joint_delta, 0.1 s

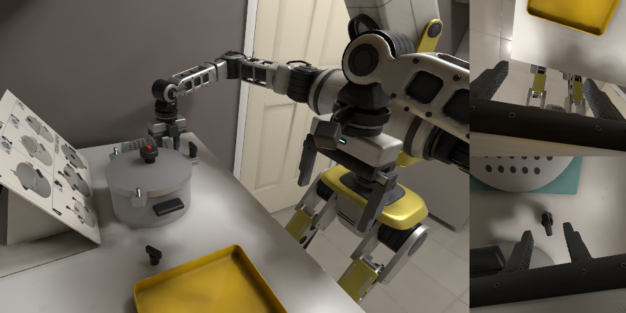R joints 92 80 -102 100 -91 80 -77, 395 -436 69, 0 0 -100, -99 -11 0, 45. L joints 105 42 -77 123 -68 102 -95, 320 130 255, 0 0 -100, 0 -100 0, 110. Torso joints 325. Base. Camera 638 317 501, -49 -72 -49, -85 52 7

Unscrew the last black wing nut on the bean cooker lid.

R547502526530519570531500 L497501498503496497500500 T503 B500500500
